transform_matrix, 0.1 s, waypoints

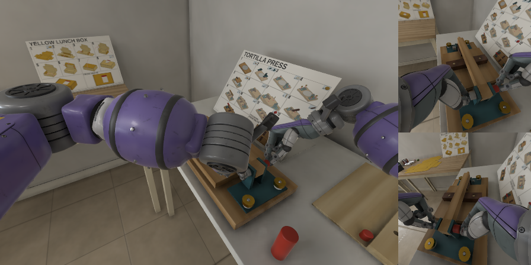R 564 -73 97, -59 34 -73, 70 67 -26, 0, tips 13 41 124, 17 51 125, 7 44 65, -10 42 58. L 495 0 95, 17 -50 -85, -69 -68 26, 0, tips 14 -38 123, 17 -50 125, 7 -44 68, -10 -41 61. Base. Camera 178 23 443, 78 20 -59, 25 -97 0
right matrix: -0.401 0.697 -0.594 0.564 0.662 0.669 0.338 -0.073 0.633 -0.257 -0.730 0.097; gripper: 0.000; thumb: 0.013 0.041 0.124; index: 0.017 0.051 0.125; middle: 0.007 0.044 0.065; ring: -0.010 0.042 0.058
left matrix: 0.703 -0.690 0.174 0.495 -0.541 -0.676 -0.500 0.000 0.463 0.258 -0.848 0.095; gripper: 0.000; thumb: 0.014 -0.038 0.123; index: 0.017 -0.050 0.125; middle: 0.007 -0.044 0.068; ring: -0.010 -0.041 0.061
base: 0.000 0.000 0.000

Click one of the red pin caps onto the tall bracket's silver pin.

right matrix: -0.404 0.681 -0.610 0.556 0.649 0.684 0.334 -0.065 0.645 -0.261 -0.718 0.094; thumb: 0.016 0.052 0.120; index: 0.019 0.038 0.121; middle: 0.007 0.045 0.063; ring: -0.010 0.043 0.056
left matrix: 0.697 -0.692 0.189 0.503 -0.530 -0.675 -0.513 -0.010 0.483 0.257 -0.837 0.097; thumb: 0.014 -0.042 0.122; index: 0.018 -0.051 0.125; middle: 0.006 -0.044 0.069; ring: -0.010 -0.042 0.062
base: 0.000 0.000 0.001
